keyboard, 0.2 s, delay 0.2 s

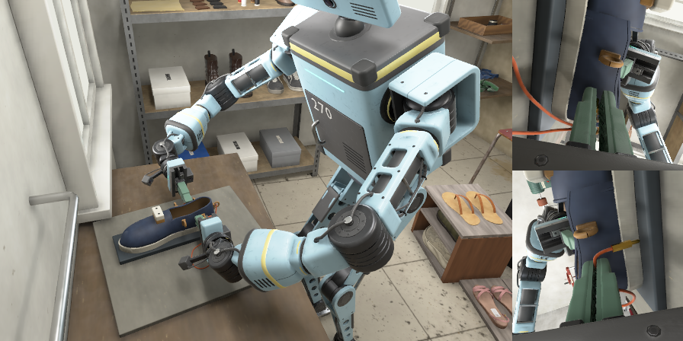R -179 708 887, 45 22 -87, -10 98 19, 2. L -135 709 801, -43 20 88, -10 -98 18, 5. Base. Camera 784, 1 56 83, 100 -2 0

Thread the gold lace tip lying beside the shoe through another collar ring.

R> a8 r2 w8 i4 e1 x1 L> a6 f1 s12 x5
